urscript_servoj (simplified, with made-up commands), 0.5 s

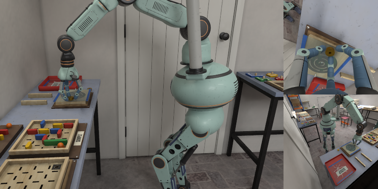R joints -40 54 74 -8 46 17, 446 399 49, 1 0 -100, 88 47 0, 31, tips 0 -23 147, 20 12 146, -20 12 147. Torso joints 268. Base. Camera -327 1221 457, 41 -85 -34, -90 -44 2
servoj([-0.6992, 0.9438, 1.2865, -0.1382, 0.8027, 0.3007])
rq_move(199)
set_thumb([0.000, -0.023, 0.147])
set_index([0.020, 0.012, 0.146])
set_middle([-0.020, 0.012, 0.147])
set_torso([0.268])
set_base([0.000, 0.000, 0.0000])

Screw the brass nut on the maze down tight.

servoj([-0.6993, 0.9434, 1.2849, -0.1374, 0.8054, -0.8015])
set_thumb([0.000, -0.023, 0.146])
set_index([0.020, 0.013, 0.146])
set_middle([-0.021, 0.012, 0.147])
